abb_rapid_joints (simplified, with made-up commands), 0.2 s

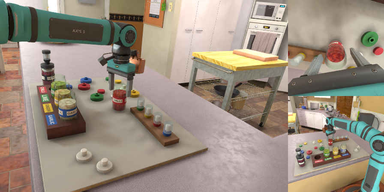R joints -20 0 96 0 84 -9, 622 199 98, 0 0 -100, -48 87 0, 84. Camera 345 -563 432, 42 82 -40, 90 -42 9
MoveAbsJ [-19.5,-0.4,96.2,0.1,83.8,-9.5], v10, fine, tool0;
g_MoveTo 83.7;

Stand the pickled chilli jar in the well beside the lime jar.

MoveAbsJ [-19.5,-0.4,97.6,0.1,82.3,-9.5], v80, fine, tool0;
